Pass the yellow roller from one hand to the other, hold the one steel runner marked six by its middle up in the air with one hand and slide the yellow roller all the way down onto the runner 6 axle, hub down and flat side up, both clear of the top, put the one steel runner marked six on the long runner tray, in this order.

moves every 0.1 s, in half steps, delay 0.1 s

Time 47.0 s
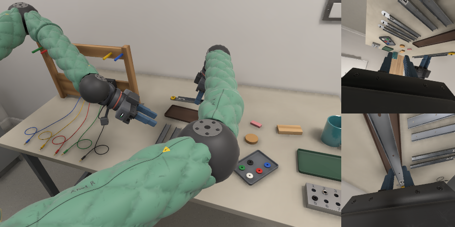C537 R518641455467594513462499407023e508577324 L479621401577564503496500600031e351550483

R496556518502510499500e459538544
R500548502e466538531
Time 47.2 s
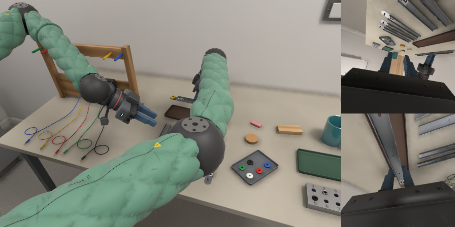C537 R517647460469594515456500410023e504580328 L479621401577564503497500600031e351550483

R499536496e470534530 L499498496
R497518497
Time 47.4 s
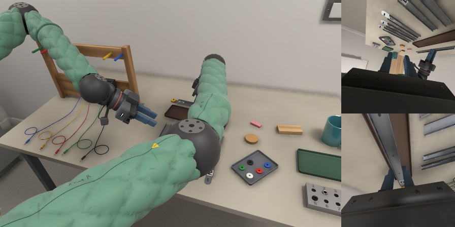C537 R517652461469594516454500411023e503583329 L479621401577564503496500600031e351550483

R497506497
hold
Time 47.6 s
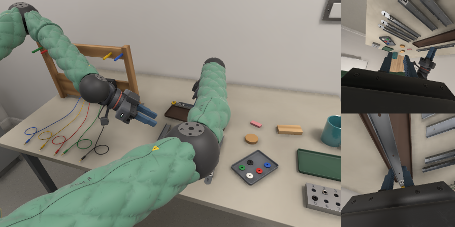C537 R517655461469594516454500411023e503584329 L479621401577564503496500600031e351550483

hold
hold
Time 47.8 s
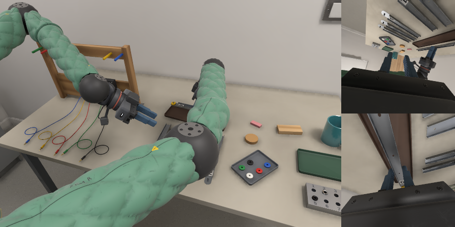C537 R517655461469594516455500411023e503584329 L479621401577564503496500600031e351550483

R499502496
R499512494
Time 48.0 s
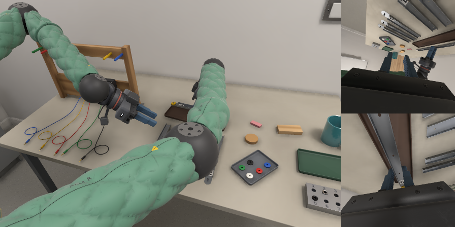C537 R517655461469594516455500411023e503584329 L479621401577564503496500600031e351550483

R499524494
R501530494
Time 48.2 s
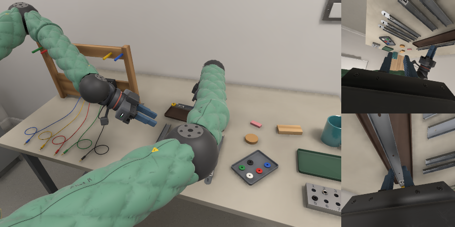C537 R517658461469594516455500411023e503585329 L479621401577564503497500600031e351550483

R499528494
R499522494
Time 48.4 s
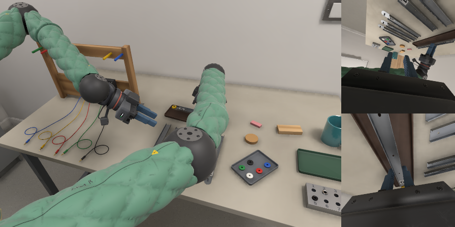C537 R517661460469594516454500411023e502588330 L479621401577564503497500600031e351550483

R499516494
R497514495
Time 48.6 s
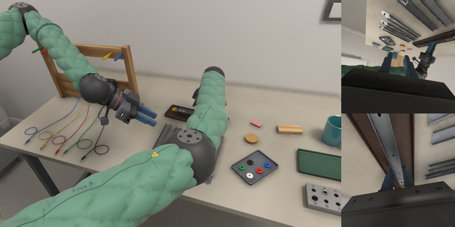C537 R517664460469594516454500411023e502589330 L479621401577564503496500600031e351550483

R499510496
R499506496
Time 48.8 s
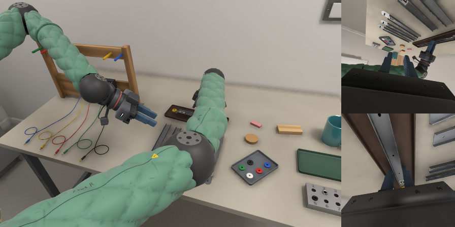C537 R517666460469594516455500411023e501590330 L479621401577564503497500600031e351550483

R499500496
R499498496500500500517
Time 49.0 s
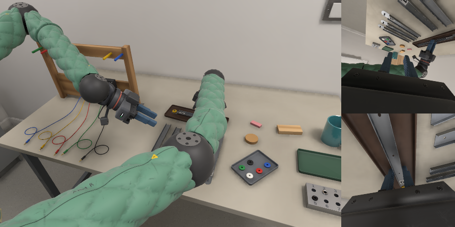C537 R517667460469594516455500411023e501591330 L479621401577564503497500600031e351550483

hold
hold
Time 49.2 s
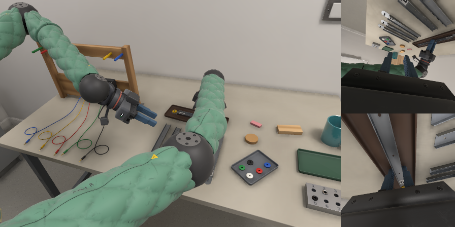C537 R517667460469594516455500411023e501591330 L479621401577564503496500600031e351550483

hold
hold
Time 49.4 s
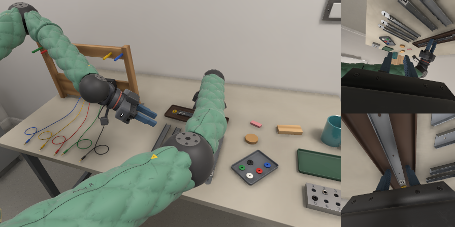C537 R517667460469594516455500411040e501591330 L479621401577564503496500600031e351550483

hold
R499486498
R497472495
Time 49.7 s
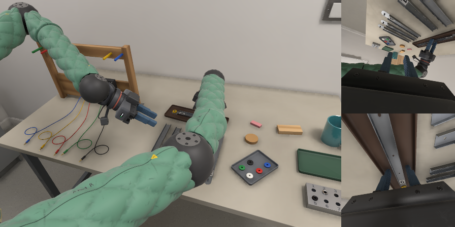C537 R517667460469594516455500411040e501591330 L479621401577564503496500600031e351550483

R496448493e494474515
R495430486e505464505
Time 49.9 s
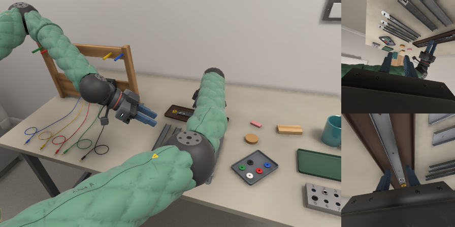C537 R517664460469594516454500411040e501590330 L479621401577564503497500600031e351550483

R487416476
R480420464
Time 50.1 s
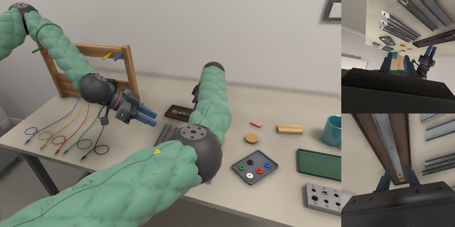C537 R516654458469594516455500411040e506583325 L479621401577564503497500600031e351550483

R480430462
R483444469
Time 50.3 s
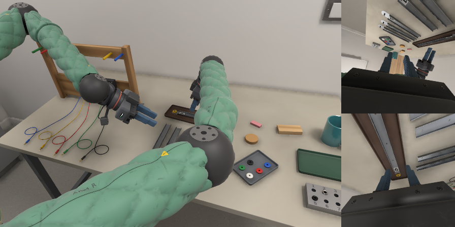C537 R514648455470594516454500411040e509581323 L479621401577564503497500600031e351550483

R487462476
R491476486
